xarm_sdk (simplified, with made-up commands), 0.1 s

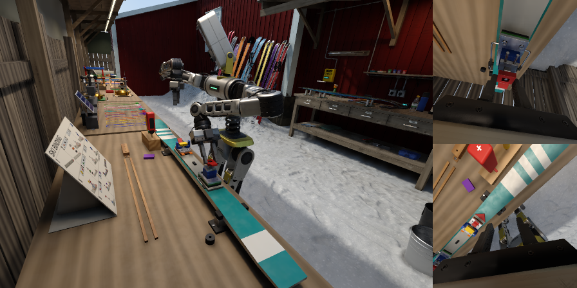R 284 -138 293, 0 0 -100, -52 -86 0, 49. L 314 394 164, 0 58 -82, -100 0 0, 33. Base. Camera 653 1053 515, -45 -82 -36, -89 46 6
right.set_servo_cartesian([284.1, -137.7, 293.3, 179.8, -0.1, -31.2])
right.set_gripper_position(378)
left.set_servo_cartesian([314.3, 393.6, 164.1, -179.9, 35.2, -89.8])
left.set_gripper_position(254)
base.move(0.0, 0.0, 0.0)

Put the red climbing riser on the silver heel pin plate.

right.set_servo_cartesian([284.2, -137.7, 293.3, 179.8, -0.1, -31.2])
left.set_servo_cartesian([313.7, 392.8, 154.1, -179.9, 35.1, -89.8])
left.set_gripper_position(1)
